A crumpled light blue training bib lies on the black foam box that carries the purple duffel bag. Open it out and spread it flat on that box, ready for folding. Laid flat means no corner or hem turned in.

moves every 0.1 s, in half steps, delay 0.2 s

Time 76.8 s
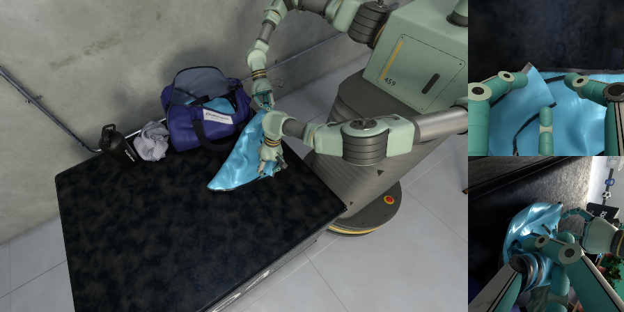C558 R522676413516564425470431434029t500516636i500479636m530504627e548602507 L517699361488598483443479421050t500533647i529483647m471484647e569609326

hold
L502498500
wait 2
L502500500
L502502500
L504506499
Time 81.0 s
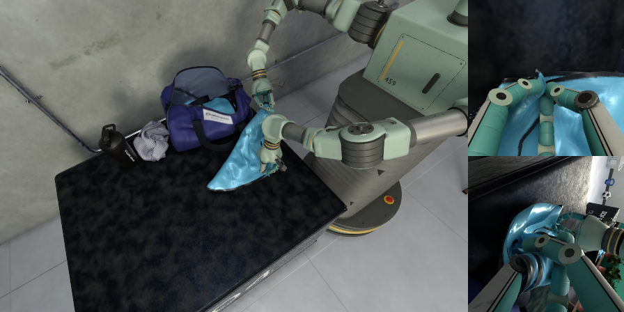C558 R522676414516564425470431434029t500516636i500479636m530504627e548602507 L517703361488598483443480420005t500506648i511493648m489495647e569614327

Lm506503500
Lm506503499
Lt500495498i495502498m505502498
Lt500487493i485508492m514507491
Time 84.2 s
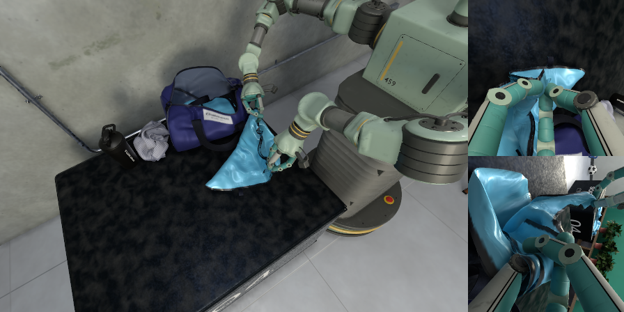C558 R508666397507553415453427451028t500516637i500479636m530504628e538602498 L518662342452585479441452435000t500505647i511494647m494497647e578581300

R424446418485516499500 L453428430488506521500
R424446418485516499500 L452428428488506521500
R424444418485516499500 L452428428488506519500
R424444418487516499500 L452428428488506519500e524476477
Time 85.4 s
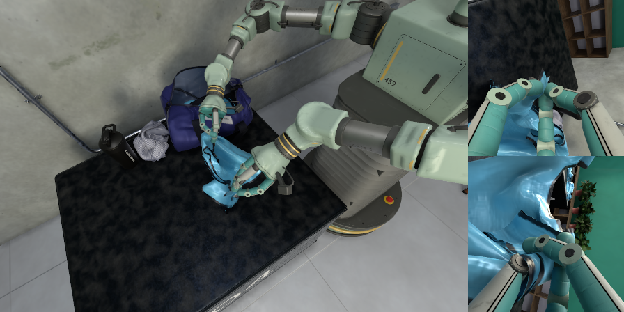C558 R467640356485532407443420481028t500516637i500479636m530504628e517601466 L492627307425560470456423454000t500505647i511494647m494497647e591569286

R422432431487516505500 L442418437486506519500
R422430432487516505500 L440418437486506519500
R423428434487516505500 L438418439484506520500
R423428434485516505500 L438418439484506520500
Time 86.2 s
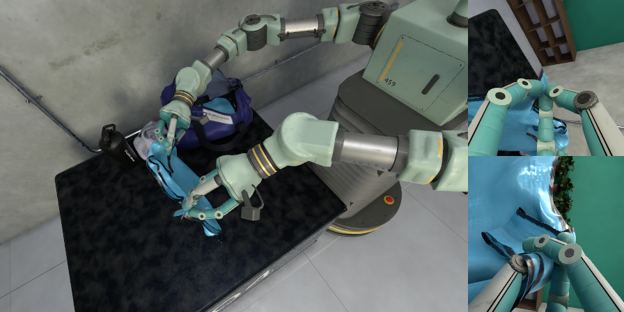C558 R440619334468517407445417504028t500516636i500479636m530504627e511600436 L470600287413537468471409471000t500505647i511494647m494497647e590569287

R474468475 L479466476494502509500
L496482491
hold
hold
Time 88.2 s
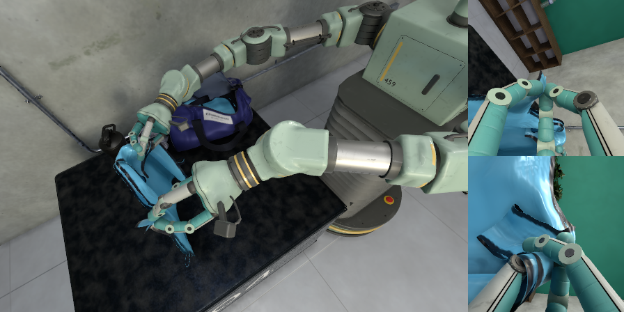C558 R429610325461511409447416513028t500516636i500479636m530504627e512600418 L462589279409527468479405478000t500505647i511494647m494497647e586572291

hold
hold
hold
hold
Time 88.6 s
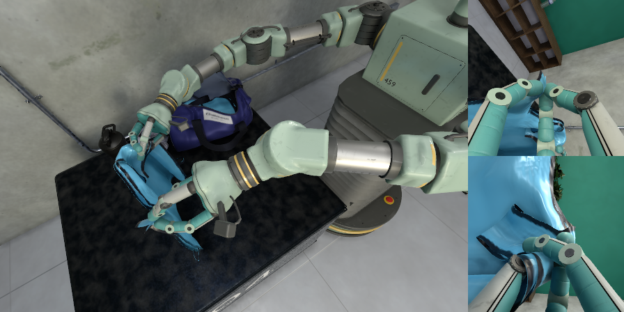C558 R429610325461511409447416513028t500516636i500479636m530504627e512600418 L462589279409527468479405478000t500505647i511494647m494497647e586572291

hold
hold
hold
hold
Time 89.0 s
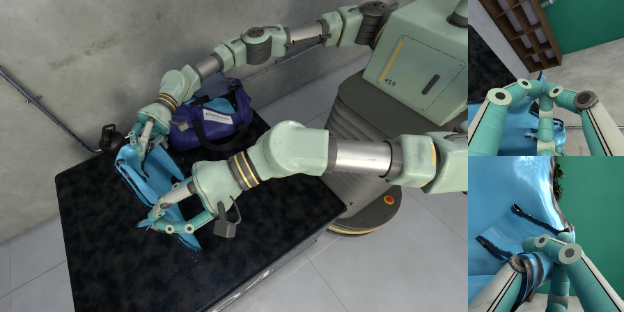C558 R429610325461511409447416513028t500516636i500479636m530504627e512600418 L462589279409527468479405478000t500505647i511494647m494497647e586572291

hold
hold
hold
hold
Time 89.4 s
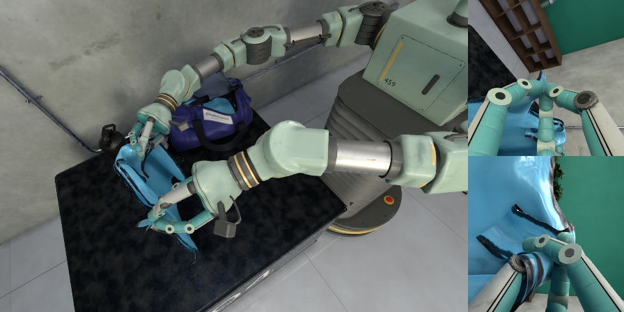C558 R429610325461511409447416513028t500516636i500479636m530504627e512600418 L462589279409527468479405478000t500505647i511494647m494497647e586572291

hold
hold
hold
hold
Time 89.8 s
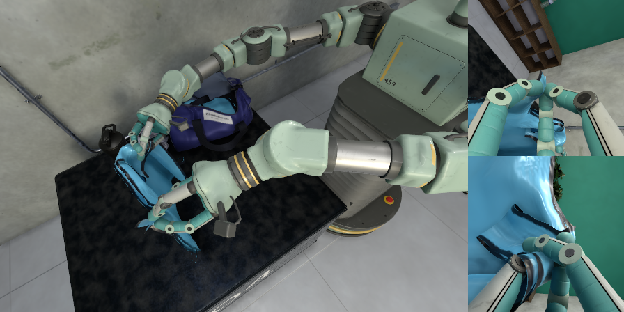C558 R429610325461511409447416513028t500516636i500479636m530504627e512600418 L462589279409527468479405478000t500505647i511494647m494497647e586572291

hold
hold
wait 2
R517508513502492500500 L506494511502502500500
R530518524504486497500 L508490519506504501500
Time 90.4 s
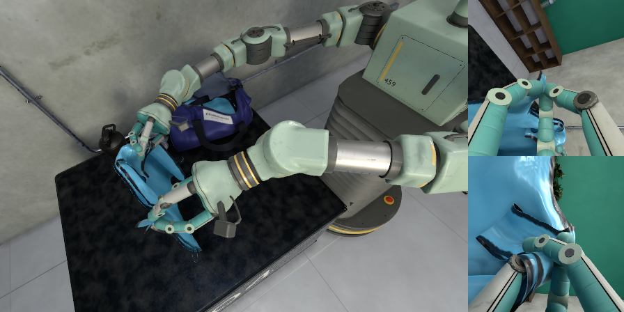C558 R429610325461511409447416513028t500516636i500479636m530504627e512600418 L462589279409527468479405478000t500505647i511494647m494497647e586572291

R536528537505480497500 L507486525508506500500e499492506
R539530541507478496500 L508484527508506500500
R541532540507478496500 L508484527506506501500
R538532537507480496500 L507486525508506500500
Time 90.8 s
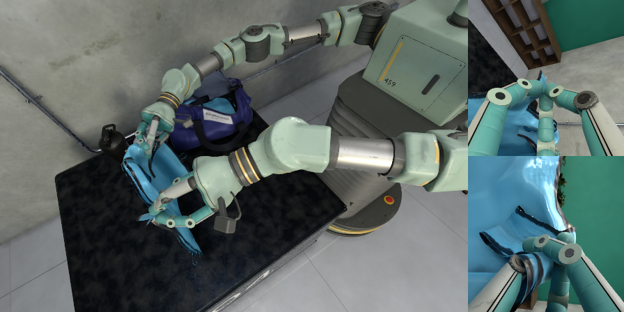C558 R432614329468513406446416507028t500516636i500479636m530504627e511600422 L462588282409528471479405475000t500505647i511494647m494497647e587571291

R530522526505484497500 L508490517
hold
hold
R508498500
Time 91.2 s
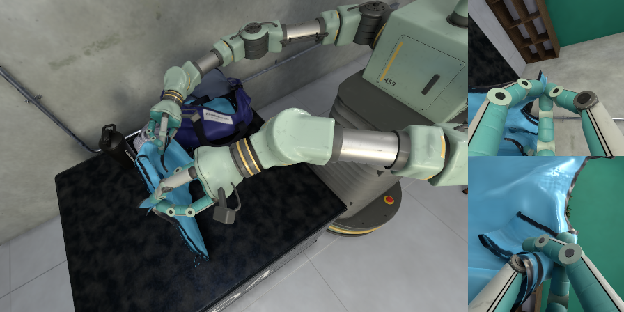C558 R437619334478517404444417498028t500516636i500479636m530504627e511601428 L462586286408529475478406472000t500505647i511494647m494497647e587569291

hold
hold
hold
L504498501
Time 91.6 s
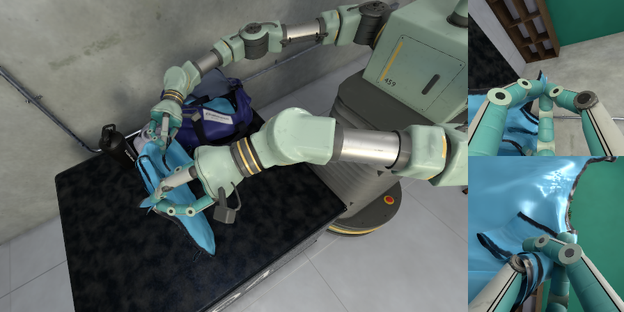C558 R438619335480517404443418497028t500516636i500479636m530504627e511601428 L462586286408529475478407472000t500505647i511494647m494497647e588569291

hold
hold
hold
hold
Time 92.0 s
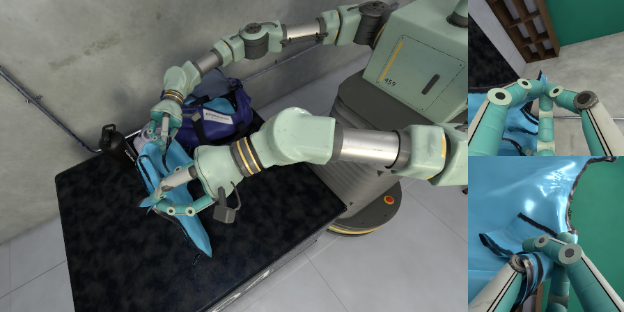C558 R438619335480517404443418497028t500516636i500479636m530504627e511601428 L462586286408529475478407472000t500505647i511494647m494497647e587569291

hold
hold
hold
hold
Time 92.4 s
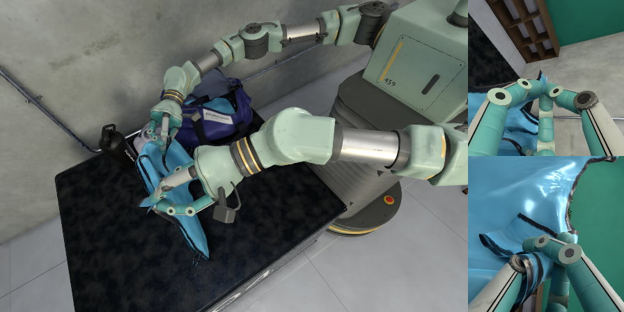C558 R438619335480517404443418497028t500516636i500479636m530504627e511601428 L462586286408529475478407472000t500505647i511494647m494497647e587569291

hold
hold
hold
hold
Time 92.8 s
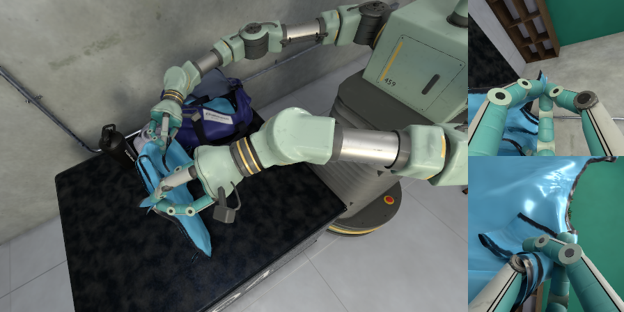C558 R438619335480517404443418497028t500516636i500479636m530504627e511601428 L462586286408529475478407472000t500505647i511494647m494497647e587569291

hold
hold
hold
hold
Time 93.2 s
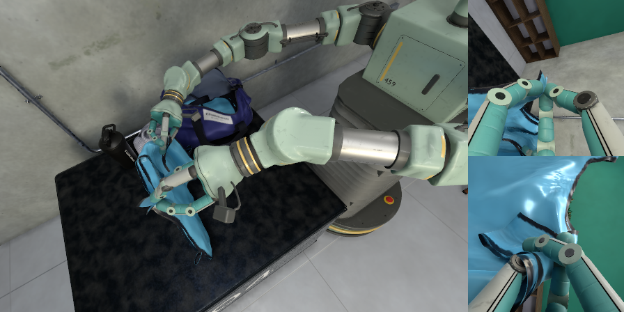C558 R438619335480517404443418497028t500516636i500479636m530504627e511601428 L462586286408529475478407472000t500505647i511494647m494497647e587569291

hold
hold
hold
hold
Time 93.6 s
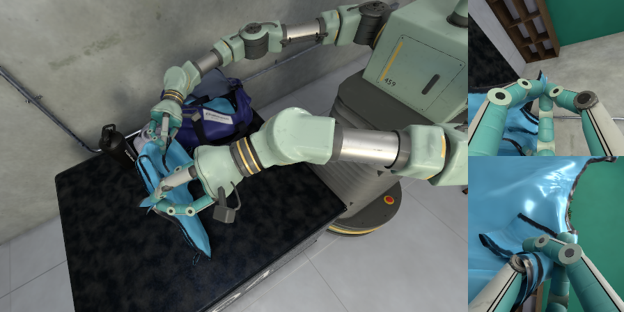C558 R438619335480517404443418497028t500516636i500479636m530504627e511601428 L462586286408529475478407472000t500505647i511494647m494497647e587569291

hold
hold
hold
hold
hold
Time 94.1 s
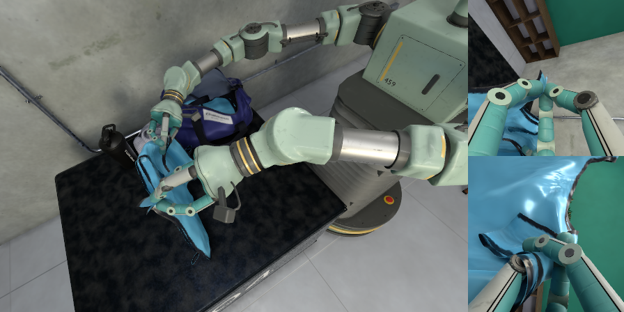C558 R438619335480517404443418497028t500516636i500479636m530504627e511601428 L462586286408529475478407472000t500505647i511494647m494497647e587569291

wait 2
R497496515498500500500 L499498504
R488494529496500501500 L494498509500500502500
R480496541 L488500513498500502500
R482500543496498501500 L490504512
R498512531500494502500 L503514504498496498500
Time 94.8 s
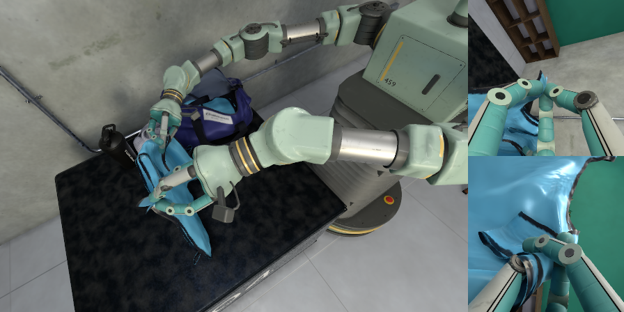C558 R437619336480516404444418498028t500516636i500479636m530504627e511602428 L462586287408529475478407472000t500505647i511494647m494497647e587569292

R515524515502488502500 L519526494497494496500
R531532500506486501500 L532534487496494493500
R541538489506484501500 L539536482498494490500
R551540489509482502500 L548538484498494488500
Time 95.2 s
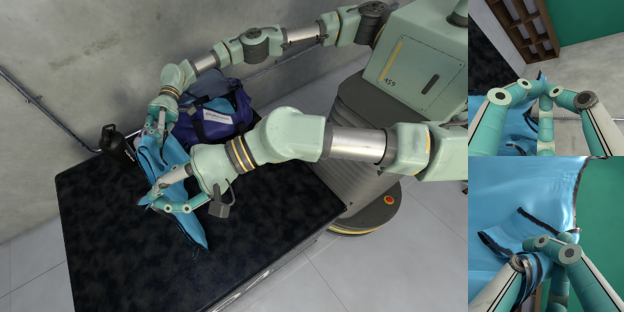C558 R434621342482516403444417497028t500516637i500479636m530504627e511604424 L461589288408529473478406473000t500505647i511494647m494497647e585570293

R558542494509478502500 L556542494499494486500
R564542503509476502500 L569544506499494484500
R570542512509476502500 L577544518500492482500e528474480
R573542517509474504500 L585542523502492479500e529468484
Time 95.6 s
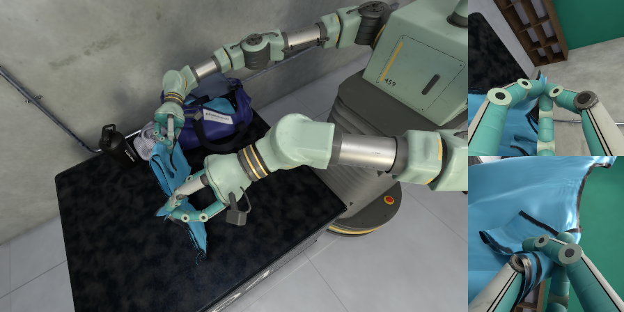C558 R440628340492520402446417488028t500516637i500479636m530504627e512607422 L467596285411534470473407473000t500505647i511494647m494497647e589569288

R574540521509474504500 L586542529504492479500e526468488
R574540521509474504500 L586542529503494477500e525470491
R572540522509474502500 L586544529503494477500
R572542520509474502500 L585544527503494477500
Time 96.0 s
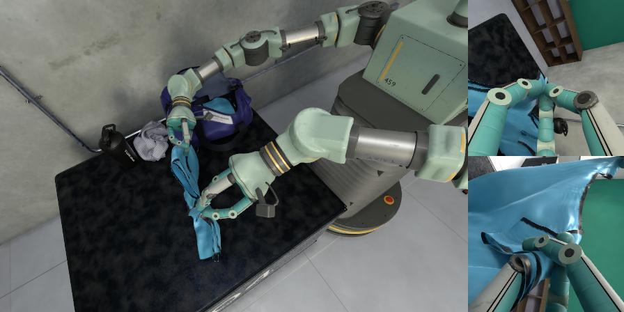C558 R451636343506524403450417476029t500516637i500479636m530504627e511608430 L480603289417544466465411472000t500505647i511494647m494497647e595564285

R567538519509474502500 L581540528502494479500
R550526514 L559528520501496485500
R530512508
L515504501501498496500
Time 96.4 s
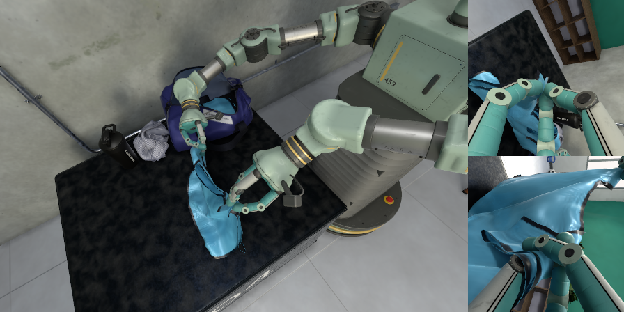C558 R462644346519529406455418465029t500516637i500479636m530504627e511609436 L494611293424554464455416469000t500505647i511494647m494497647e599559283

hold
R504496499500498500500 L502498500
hold
hold
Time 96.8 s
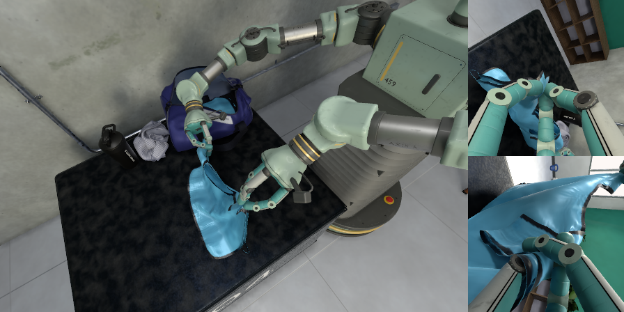C558 R466646347522531407457418462029t500516637i500479636m530504627e511609437 L498613294426557464452418468000t500505647i511494647m494497647e600558283

hold
hold
hold
R506496501
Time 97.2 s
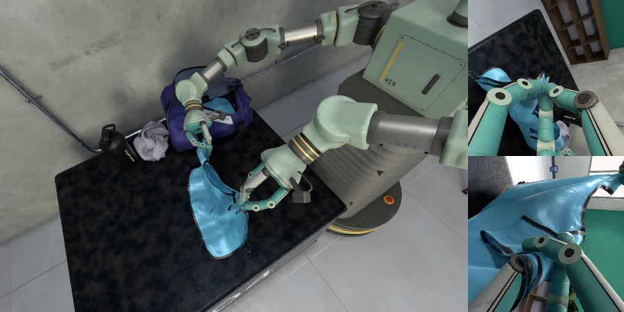C558 R465646347523530408457418462029t500516637i500479636m530504627e511610437 L497613295427557464452418468000t500505647i511494647m494497647e600558283

R508496500
L502496498
hold
hold
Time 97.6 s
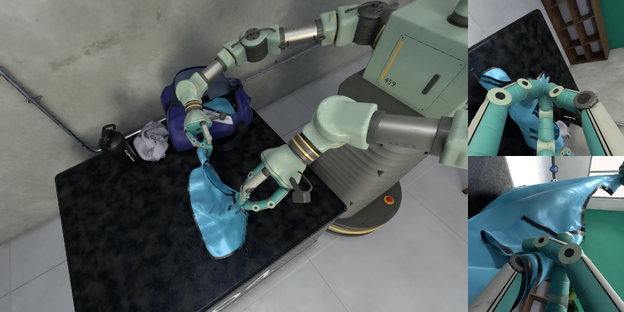C558 R466646347523530408457418462029t500516637i500479636m530504627e511610437 L497613295427557464452418468000t500505647i511494647m494497647e600558283

hold
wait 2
R525512511502496502500 L532522514501498494500
R544526524505490503500 L560548530501496487500e499496504
R560540534507486505500 L580566542503496483500e499496504
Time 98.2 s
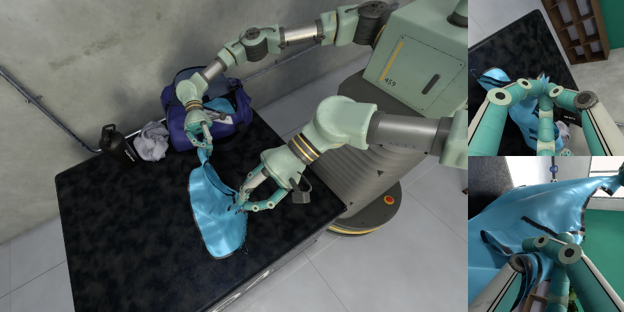C558 R466646347523530408457418462029t500516637i500479636m530504627e511609437 L497613294427557464452418468000t500505647i511494647m494497647e600558283

R565542537507484505500 L588572547504494481500e495498507
R565544537507484505500 L589574545504494479500e491502508
R565544537507484503500 L589576545504494479500
R565544535507484503500 L587574543504494479500
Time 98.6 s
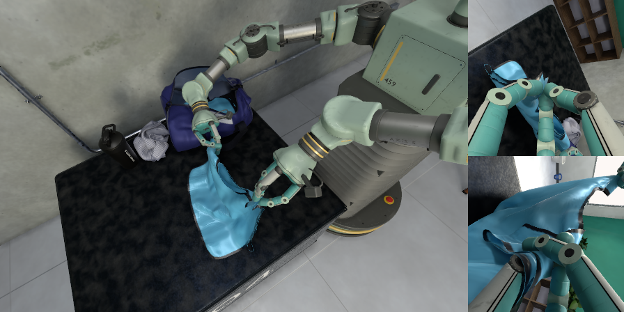C558 R474651352528534410461418457029t500516637i500479636m530504627e512610444 L508623300432563463447423466000t500505647i511494647m494497647e600557284

R563542536507484503500 L587574543504494481500
R560540534507484505500 L585576544502494481500
R556536533507484505500 L580576542503494483500
R551534530505486503500 L576578541501494485500e465530518
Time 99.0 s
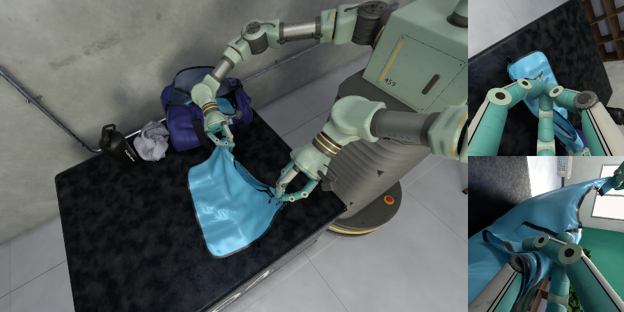C558 R484659358535537414467419451029t500516637i500479636m530504627e513612452 L522636308441571462439430462000t500505647i511494647m494497647e598558285

R549532529505486503500 L571576538501496487500e464534522
R545530527503488504500 L569578537502496489500e462540522
R544526525503488504500 L567578535502496491500e460546523
R540526524503488504500 L567578535501496494500
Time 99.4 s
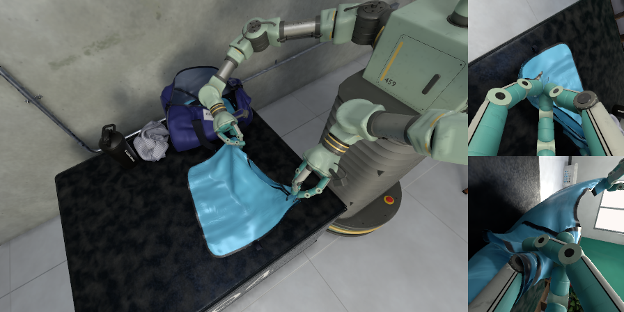C558 R492666363541541419473420446029t500516637i500479636m530504627e515613456 L535649314449576461435436460000t500505647i511494647m494497647e593562288

R540524524503488504500 L564578534501494494500
R540524524503488504500 L564580534501496494500
R540524524503488504500 L564580534500496492500
R540524524503488504500 L564580534501496494500
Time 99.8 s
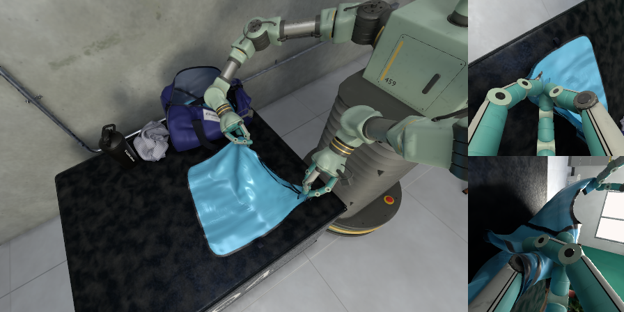C558 R499671368546543422478420443029t500516637i500479636m530504627e516614459 L545662320453579460433439458000t500505647i511494647m494497647e586569292

R538524525503488504500 L565578535501496494500
R538524525503488504500 L563578536501494494500e462576545
R537524523503488504500e501500504 L560574532499496494500e465574546
R528516517 L544552524499496496500e477554536
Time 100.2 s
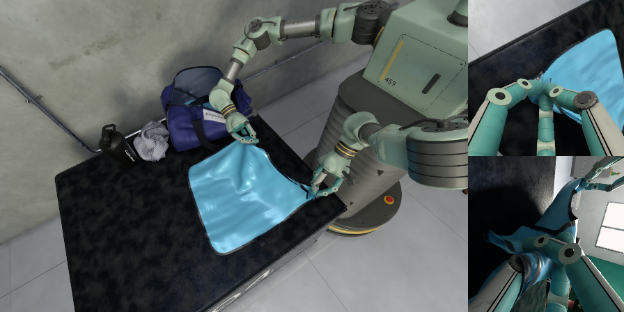C558 R505675372550545426483421441029t500516637i500479636m530504627e517614462 L556676326457581460432442456000t500505647i511494647m494497647e579581298

hold
R507500503500498502500 L511508504
hold
hold
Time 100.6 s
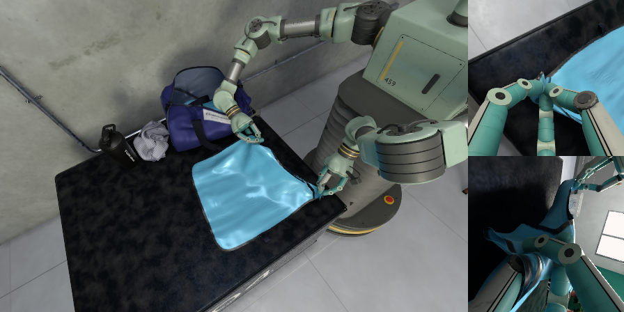C558 R510679375553546429488421439029t500516637i500479636m530504627e517614463 L563686330460582458431443455000t500505647i511494647m494497647e575591304

R502496500
hold
hold
R500496500
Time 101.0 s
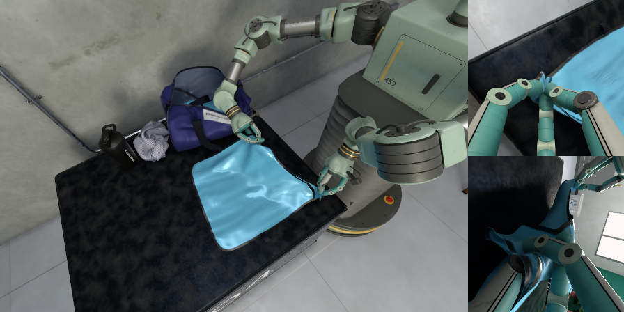C558 R510679375553547429488421439029t500516637i500479636m530504627e517614463 L563686330460582458431443455000t500505647i511494647m494497647e575591305

hold
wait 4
R500498502t500509491i472503480m499482493 L498498509498502498500
R501500504498500500500t500498498i481508489m490487501 L494498518495502497500
R502500508496498501500t500476507i502520504m469499514 L489498525493502497500
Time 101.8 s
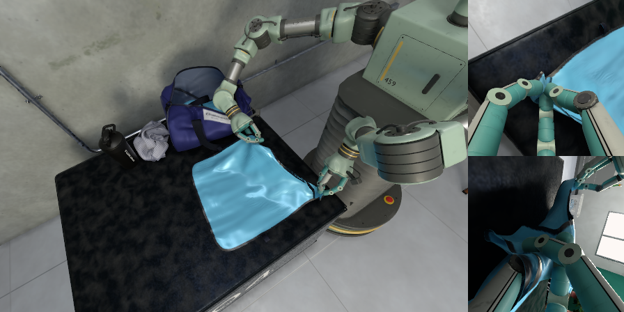C558 R510679375553547429488421439029t500516637i500479636m530504627e517614463 L563686330460582458431443455000t500505647i511494647m494497647e575591305

R502500510496498503500t500460512i523530510m452512519 L487498527491500496500
R502500508496498503500t500454512i525534510m448515519 L488498529491500496500
R504500507496498503500t500462507i520534505m448512514 L487498527491500498500
R503500504t500479501i510519501m473505504 L492498520
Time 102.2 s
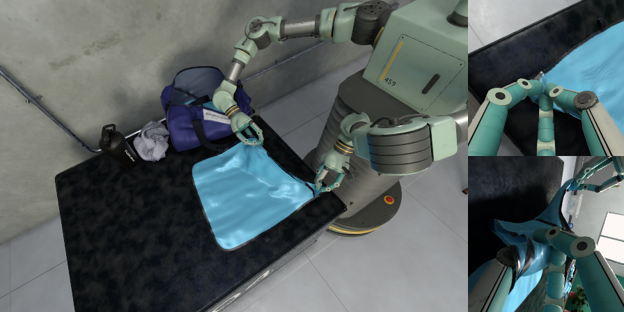C558 R509680376553546429489420441008t500492644i517494644m505508639e517615463 L561686334462581455430443458000t500505647i511494647m494497647e573591309

Rt500497500i502506501m493500501
Rt500504499i497499500m503499500 L501498504
Rt500506499m505499500
Ri498498500m503499500
